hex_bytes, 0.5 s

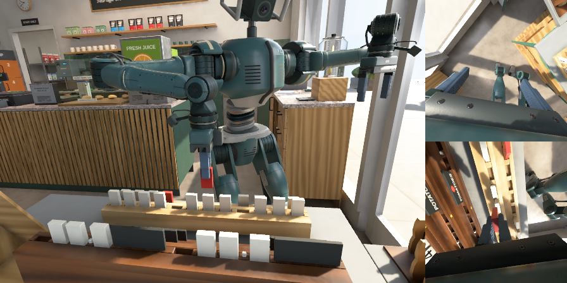R -28 250 531, 0 100 0, 15 0 99, 11. L 518 108 750, 0 100 0, -91 0 -42, 110. Base. Camera 414, -1 30 95, 100 5 0

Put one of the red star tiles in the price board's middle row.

80426B7498037EB818FFF800800800800800800000800800800
